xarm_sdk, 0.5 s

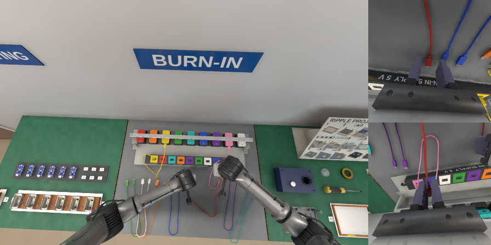R 272 -175 149, 0 0 -100, 4 100 0, 11. L 244 -9 37, 7 0 -100, 3 100 0, 33. Base. Head 0 69. Camera 216 0 941, 36 0 -93, 0 -100 0
right.set_servo_cartesian([271.9, -174.9, 148.8, -179.9, 0.2, 177.7])
right.set_gripper_position(103)
left.set_servo_cartesian([243.7, -8.6, 37.3, 179.9, 3.9, 178.3])
left.set_gripper_position(297)
base.move(0.0, 0.0, 0.0)
head.move(-0.1, 68.7)

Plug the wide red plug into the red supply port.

right.set_servo_cartesian([272.0, -175.0, 148.9, -179.9, 0.2, 177.6])
right.set_gripper_position(4)
left.set_servo_cartesian([245.3, -8.4, 14.5, 179.9, 3.9, 180.8])
left.set_gripper_position(235)
base.move(0.0, -0.1, 0.0)
